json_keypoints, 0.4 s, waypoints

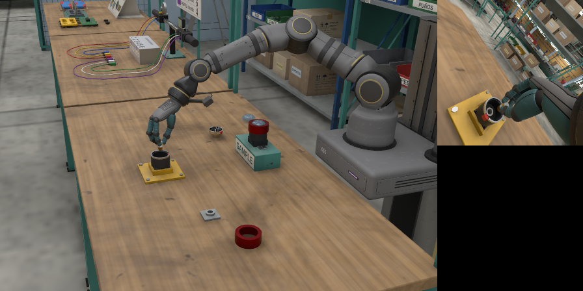R 642 -117 94, 12 4 -99, 94 31 13, 4, tips 13 30 104, 20 46 105, 5 47 105. Base. Camera 887 1089 653, -29 -86 -42, -95 32 2
{"arm": {"points": [627.1, -121.3, 213.3, 630.4, -120.6, 92.8, 653.1, -113.1, 95.9], "thumb": [13.1, 30.1, 104.0], "index": [20.0, 46.4, 104.9], "middle": [4.9, 47.2, 104.7]}, "base": [0.0, 0.0, 0.000]}

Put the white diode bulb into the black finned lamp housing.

{"arm": {"points": [630.1, -112.4, 184.9, 633.7, -114.6, 64.5, 652.5, -108.3, 66.6], "thumb": [14.0, 39.5, 100.8], "index": [18.9, 41.8, 103.2], "middle": [5.4, 42.9, 102.5]}, "base": [0.1, -0.1, 0.000]}
